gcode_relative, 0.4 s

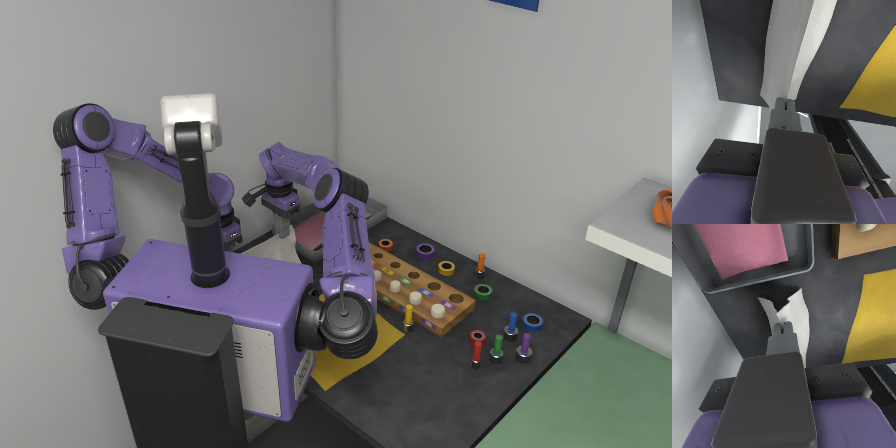R 562 65 110, -1 0 -100, -48 -88 0, 2. L 404 155 111, 0 0 -100, -48 -88 0, 2. Base. Camera -810 -491 1159, 79 24 -57, 28 -96 -2

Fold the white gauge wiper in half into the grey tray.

T1 G91 G1 X20.1 Y-33.8 Z18.1 A0.0 B0.0 C0.0 S0.0
T2 G91 G1 X19.9 Y-33.8 Z18.0 A0.5 B-0.3 C-0.4 S0.2
